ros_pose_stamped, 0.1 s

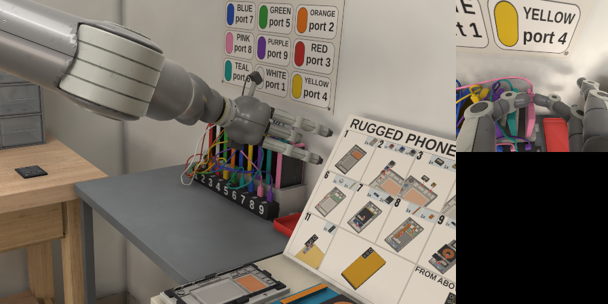R 743 -312 182, 84 -41 -36, -43 -90 5, 4, tips 0 -15 159, 30 95 177, 0 12 161, -30 95 176. Base. Camera -263 -810 473, 80 53 -29, 56 -83 4
pose: {position: {x: 0.7431, y: -0.3123, z: 0.1818}, orientation: {x: 0.808, y: -0.166, z: 0.546, w: 0.143}}
gripper: {position: 0.0040}
thumb: {thumb_x: 0.0000, thumb_y: -0.0155, thumb_z: 0.1588}
index: {index_x: 0.0303, index_y: 0.0947, index_z: 0.1765}
middle: {middle_x: 0.0000, middle_y: 0.0118, middle_z: 0.1609}
ring: {ring_x: -0.0303, ring_y: 0.0949, ring_z: 0.1763}
base: {forward: 0.0000, left: 0.0000, turn_left: 0.000}

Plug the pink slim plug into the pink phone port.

pose: {position: {x: 0.7438, y: -0.3135, z: 0.1731}, orientation: {x: 0.811, y: -0.168, z: 0.543, w: 0.137}}
gripper: {position: 0.0000}
thumb: {thumb_x: 0.0000, thumb_y: 0.0013, thumb_z: 0.1477}
index: {index_x: 0.0303, index_y: 0.0938, index_z: 0.1765}
middle: {middle_x: 0.0000, middle_y: -0.0133, middle_z: 0.1430}
ring: {ring_x: -0.0303, ring_y: 0.0939, ring_z: 0.1767}
